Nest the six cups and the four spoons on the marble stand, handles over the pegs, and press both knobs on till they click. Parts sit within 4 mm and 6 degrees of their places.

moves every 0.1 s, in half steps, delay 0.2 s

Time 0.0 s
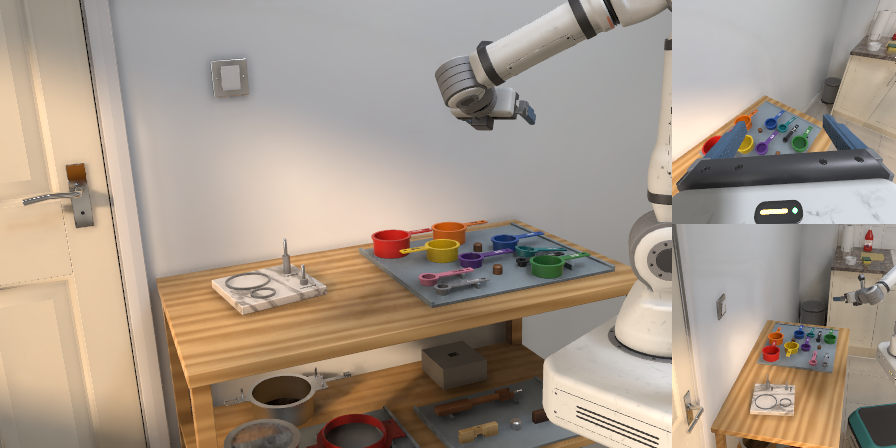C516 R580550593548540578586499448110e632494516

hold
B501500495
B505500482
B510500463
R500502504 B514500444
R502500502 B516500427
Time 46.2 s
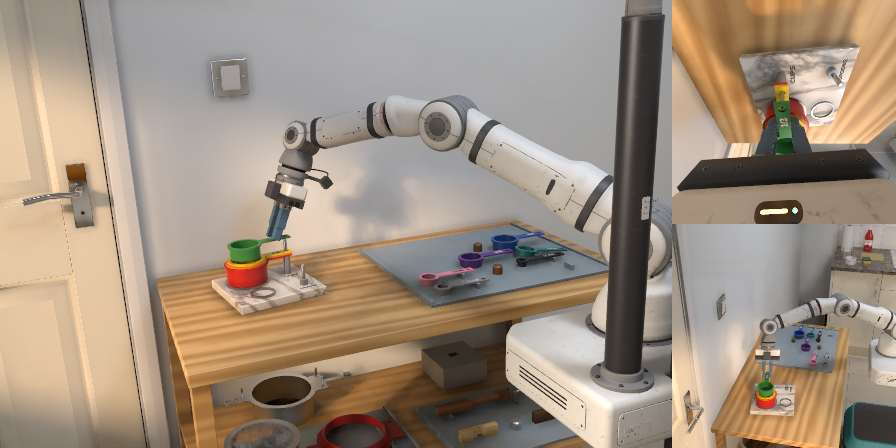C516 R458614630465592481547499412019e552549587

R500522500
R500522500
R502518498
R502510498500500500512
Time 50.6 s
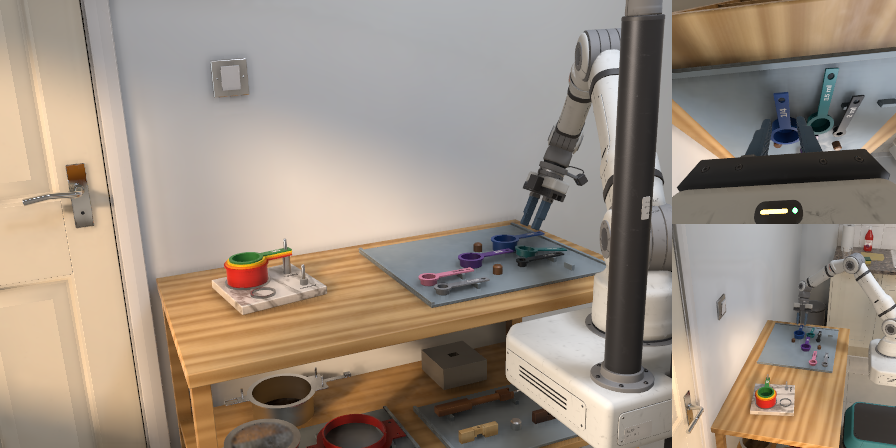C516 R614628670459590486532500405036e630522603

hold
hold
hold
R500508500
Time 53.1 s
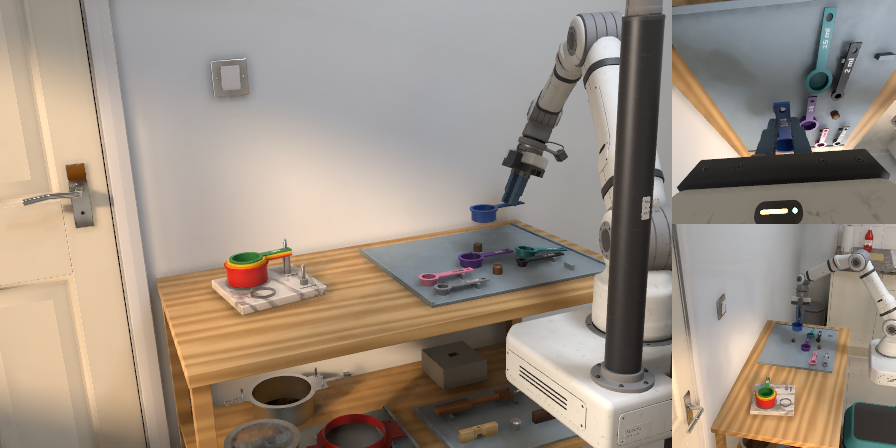C516 R594608665460591486534500406019e621513592

R396474474500496502500
R396480474
R394484474500498502500
R392488476500498500500
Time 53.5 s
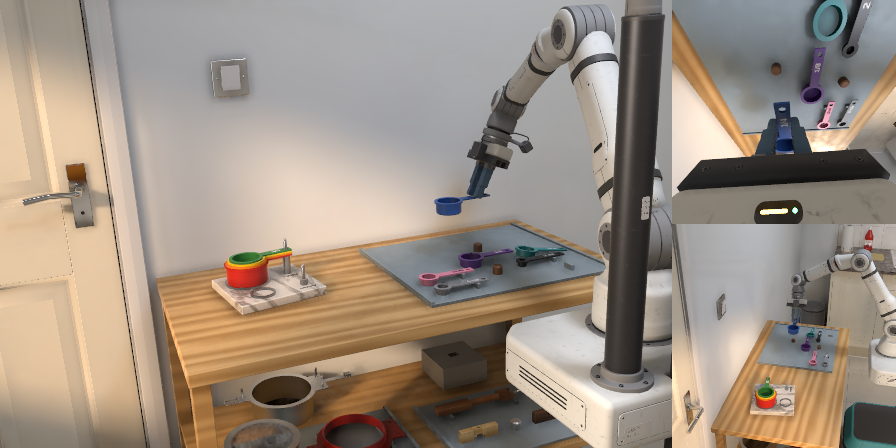C516 R572602659460590485536500407019e612510587

R392490476500496500500
R392494474
R394496474500498502500
R394498474500496502500
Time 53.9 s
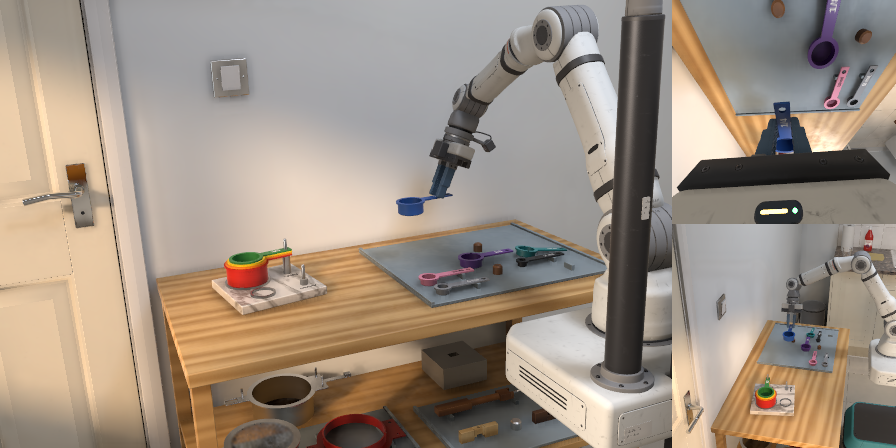C516 R548601653461591484538500408019e603511585

R394498474
R392500474500498502500
R392500474500496502500
R394502474
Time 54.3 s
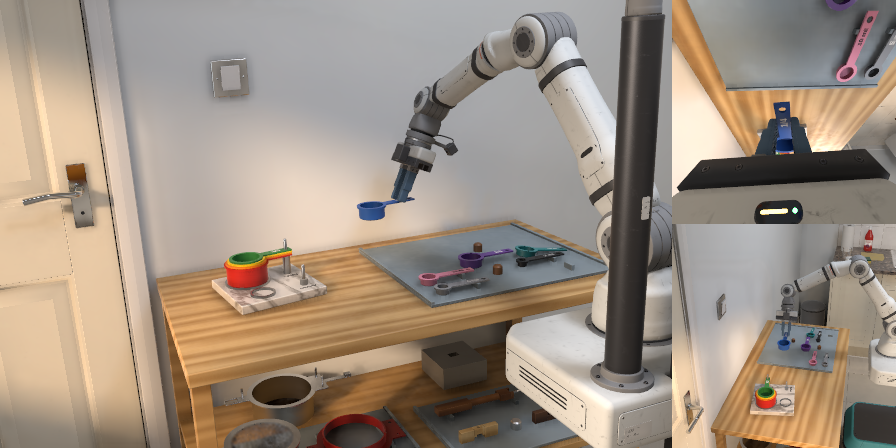C516 R525600647461590483540500408019e593514584

R394504476500498500500
R394504474500498500500
R392504474500496502500
R392506474
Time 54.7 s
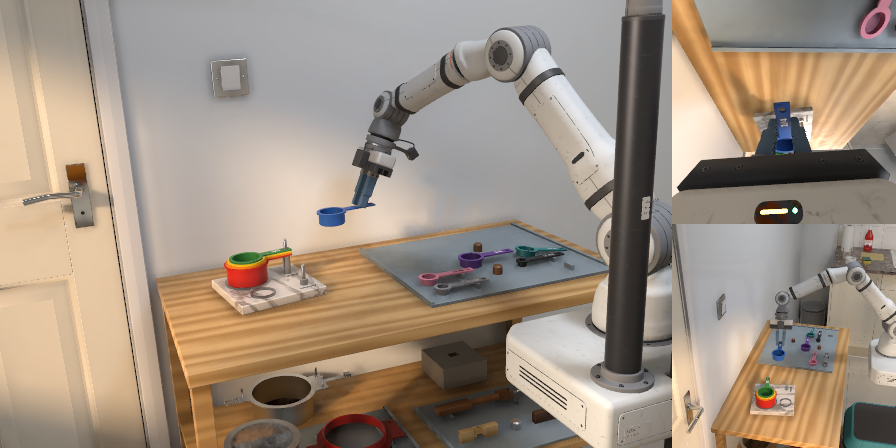C516 R499601641462591481543499410019e580520585

R394510474500498502500
R394512474500498500500
R396514474502496500500
R402520477
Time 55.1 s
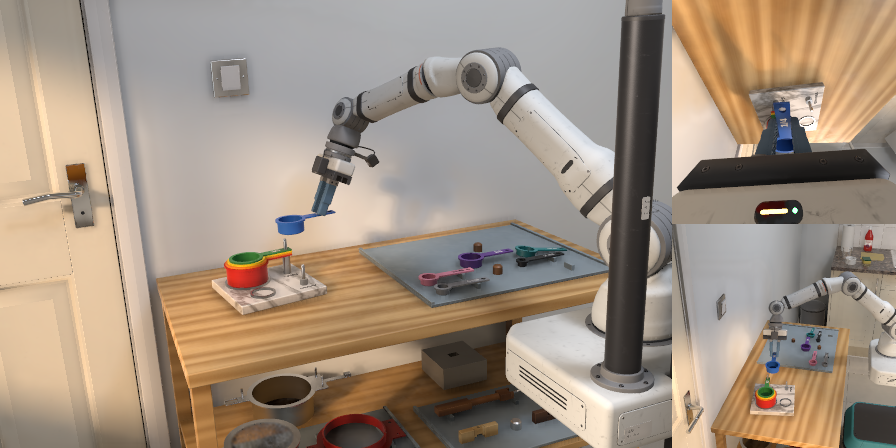C516 R478603636462590480545499410019e567530586

R414526478500498502500
R437534485
R461536491
R482524496
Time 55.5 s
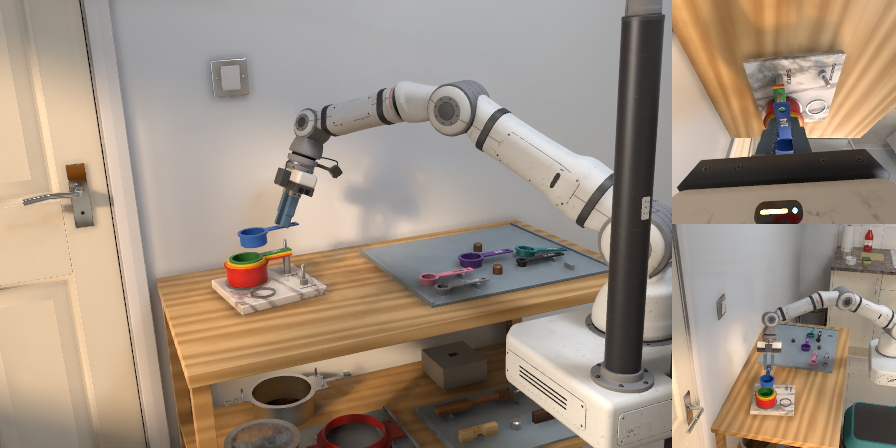C516 R460609631463591480546499411019e555545587

R496510500
R502504500
hold
hold
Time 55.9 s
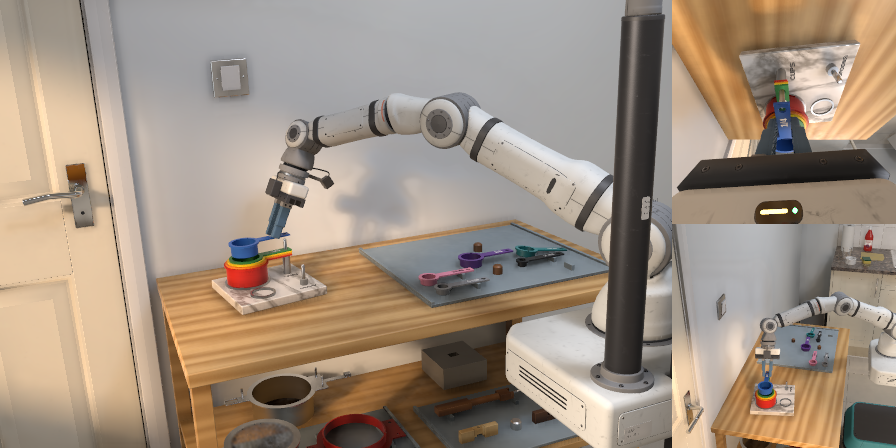C516 R458612631462590480546500411019e553547587

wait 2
R500502500500498502500
R500506498
R500510498498498500500
R500512498
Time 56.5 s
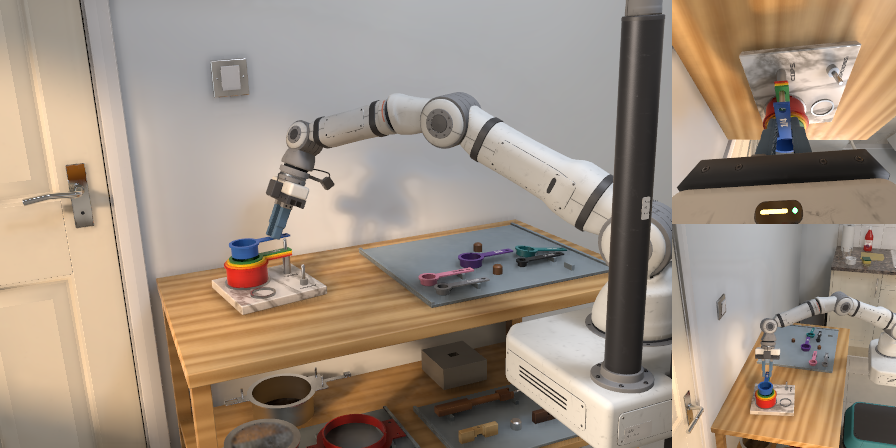C516 R458613631462590480547500412019e553547587

R500524500
R500530500
R500524500
R500514500502500500512
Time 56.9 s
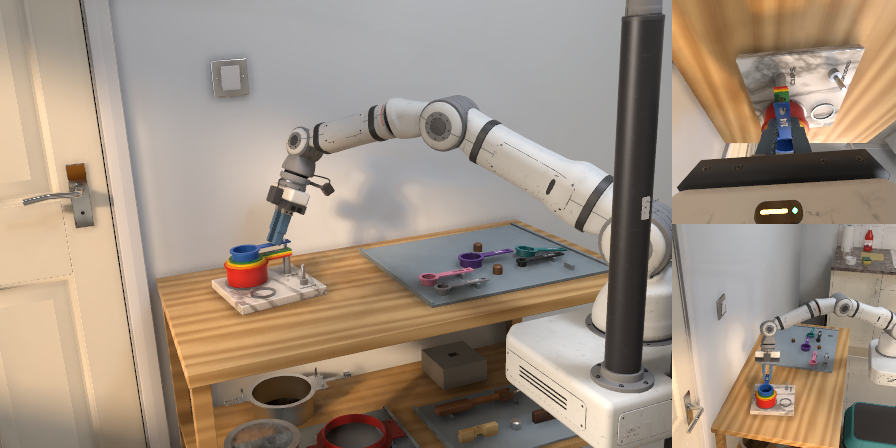C516 R458618630462590478548499412019e552549588

hold
hold
hold
R502496500
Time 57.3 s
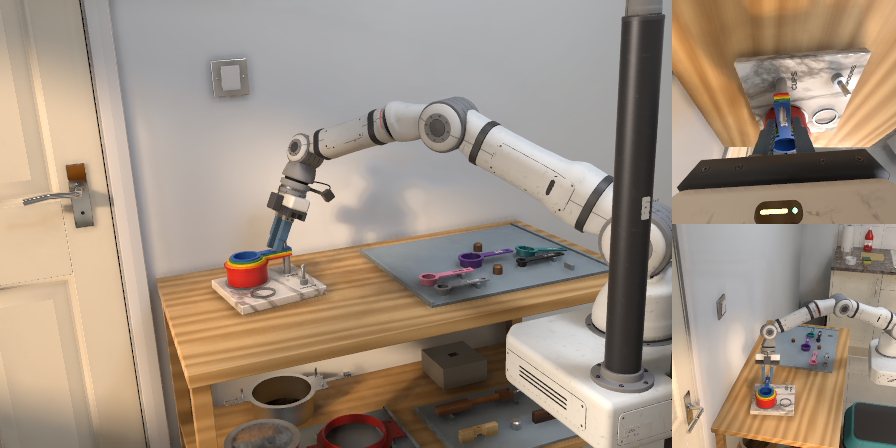C516 R458620630462590479548500412031e552549588

R504478500
R512458501500500500505
R540452503500502500500
R570460506
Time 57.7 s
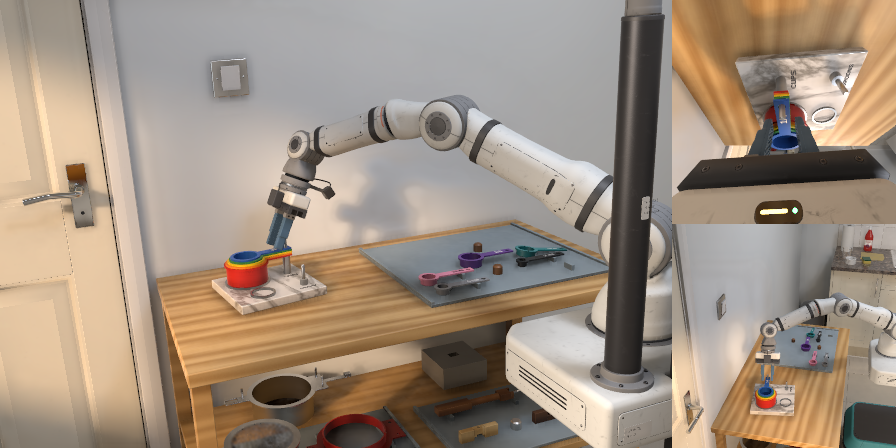C516 R459616631462590479548500412036e554547587

R590470508500502500500
R597480511500504500500
R602488510
R604494510500504498500
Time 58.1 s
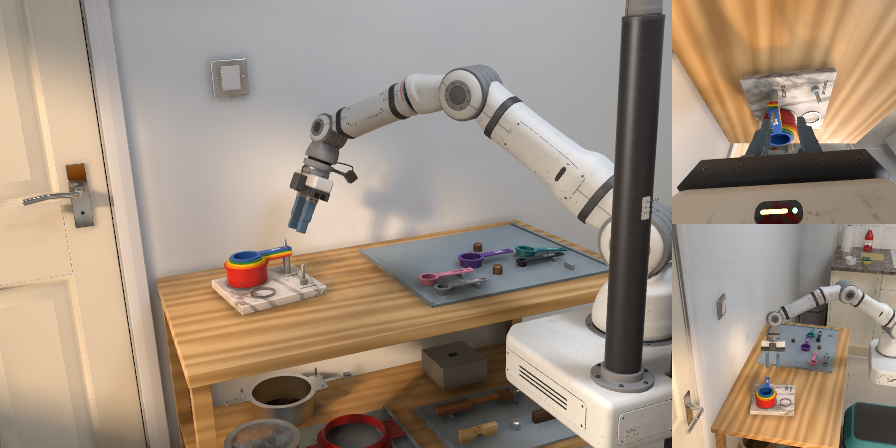C516 R477609633461590480545500411036e566531585

R603498512
R601500512500502498500
R602502510500504498500
R604504510
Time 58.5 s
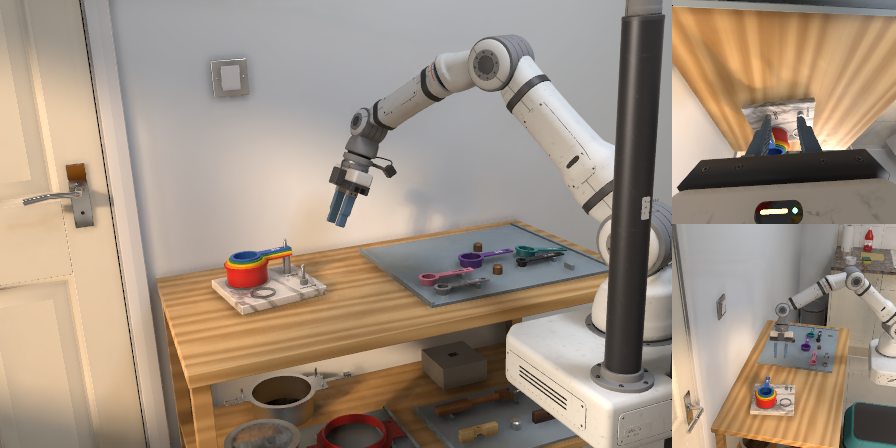C516 R502609635461590482543500410036e579519583

R604504510500504500500
R602506510
R602506510500504498500
R601506512
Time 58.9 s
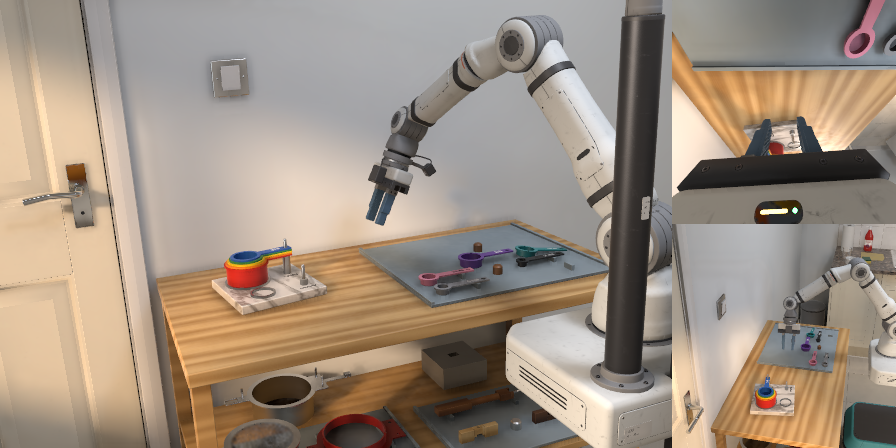C516 R521610637460590483540501409036e591512581

R603508512498504498500
R604512510498504498500
R602512510500504498500
R602514510
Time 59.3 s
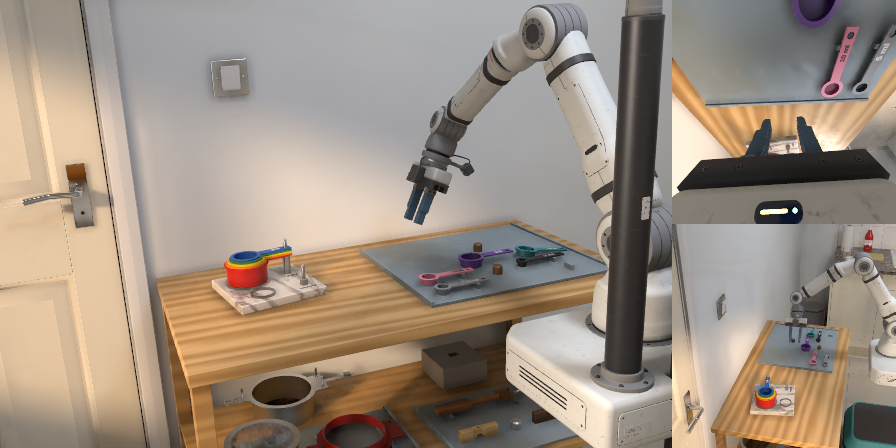C516 R544612640460590484537500407036e601508580

R602518510500502498500
R600520509500504498500
R598526509
R596532509500504498500
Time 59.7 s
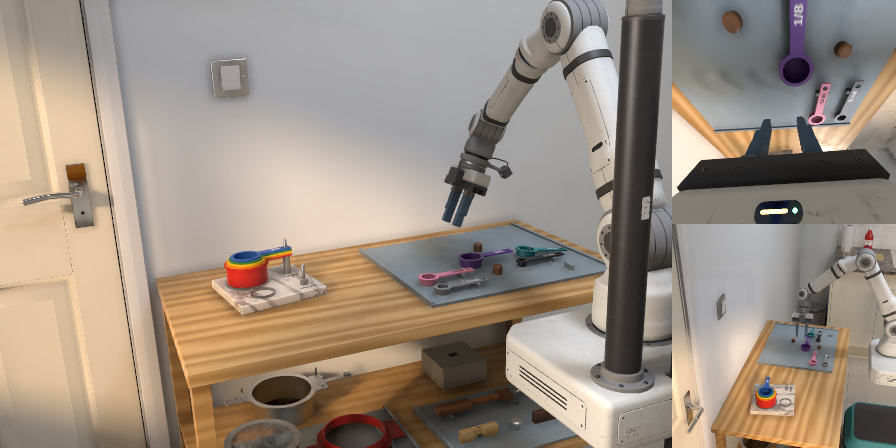C516 R566615642460591485535500406036e610507581

R585538510
R572542508500502500500
R548546503
R526544501
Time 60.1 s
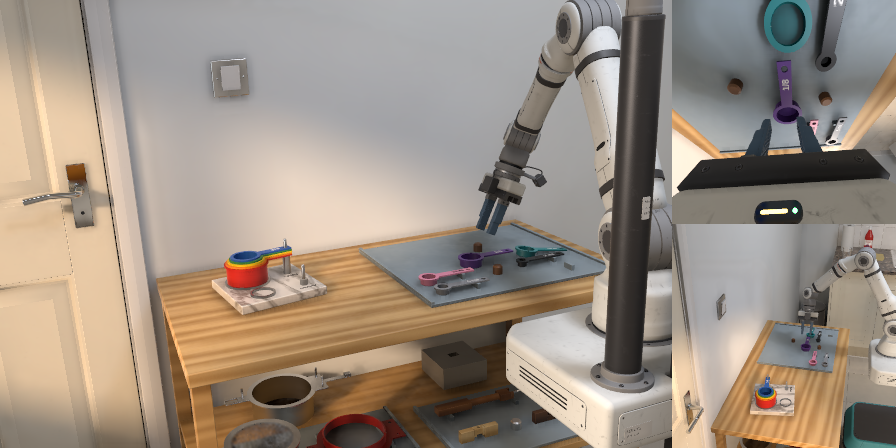C516 R584623645460591486533500406036e617508585

R510530501
R502514500500502498500
R500504500
hold
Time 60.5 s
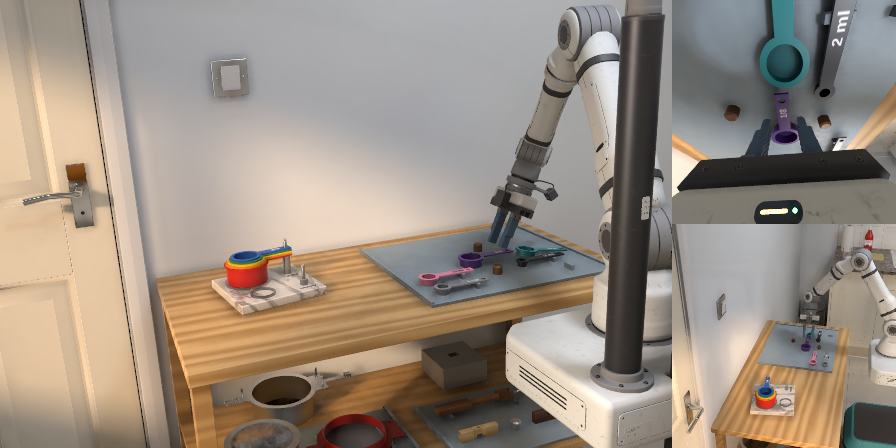C516 R588630645460591486532500405036e618511589

R500500500
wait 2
R500508500
R500518500500500500493
R500518500
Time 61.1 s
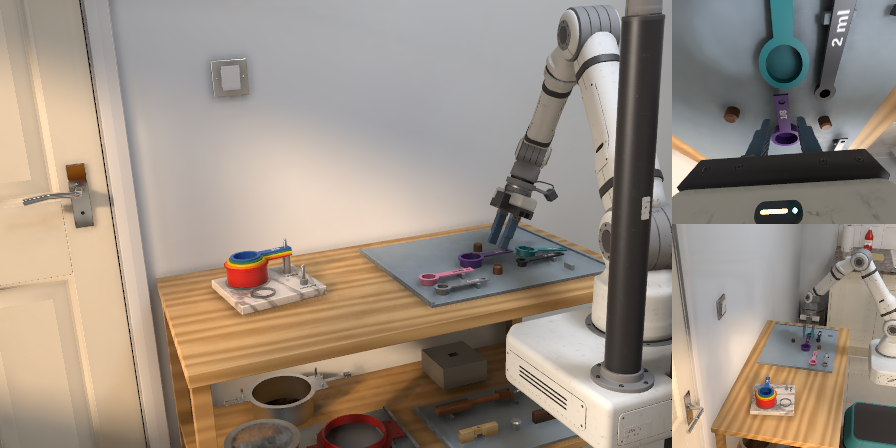C516 R588631645461591487532500405036e618511590

R500514500
hold
hold
R500500500500500500482
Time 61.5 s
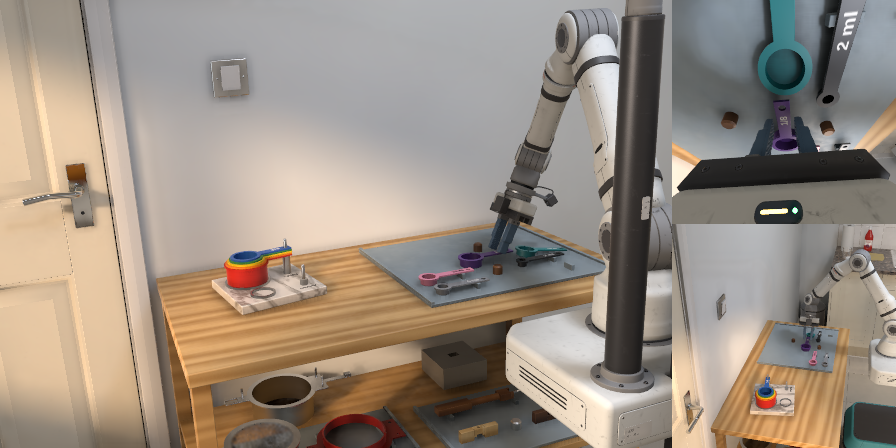C516 R588634645461591487532500405029e617513591

hold
hold
hold
hold
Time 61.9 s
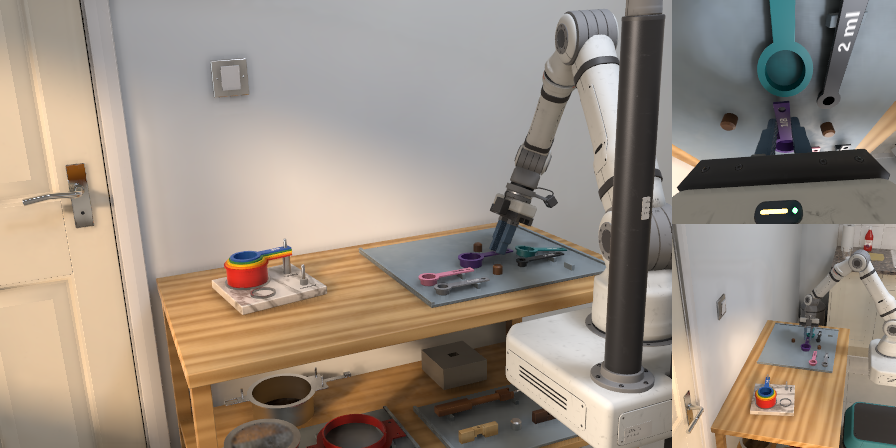C516 R588634645461591486532500405019e617513592

hold
R498476500
R492450499
R474432497500498500500
R454428497
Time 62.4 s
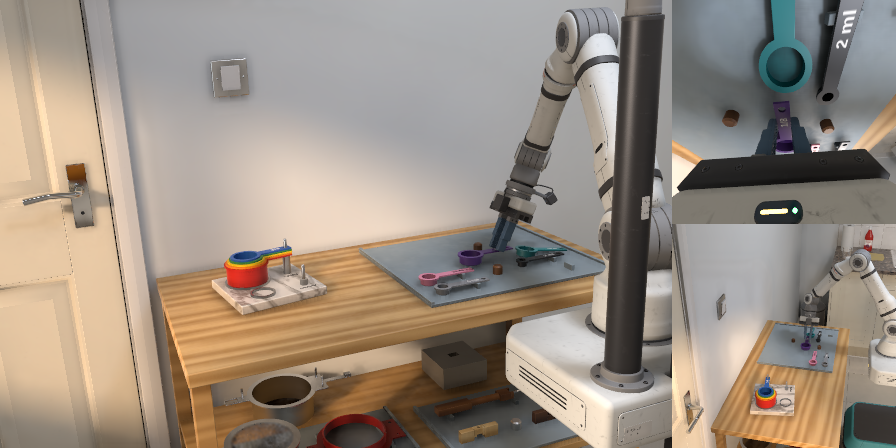C516 R587629645461591487532500405019e617510588

R430434494500496500500
R415444490
R407454489500498500500
R403464489500496502500
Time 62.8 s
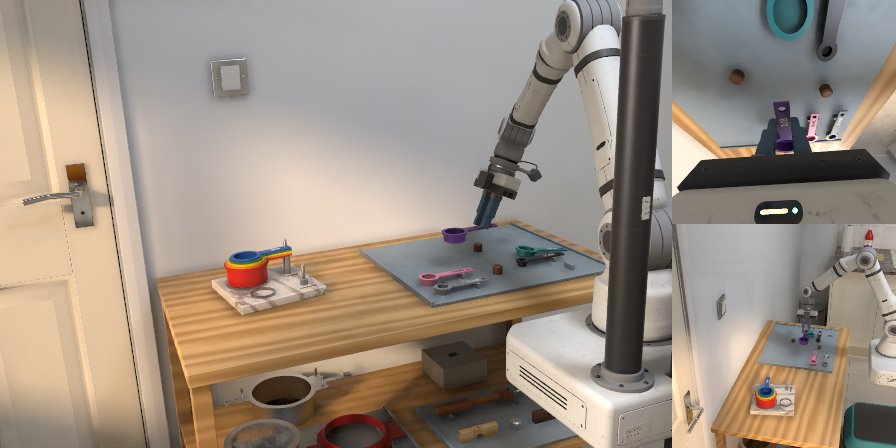C516 R570614643462591486534500406019e613506580

R398470490500496502500
R396476490
R396480490500496502500
R399484488
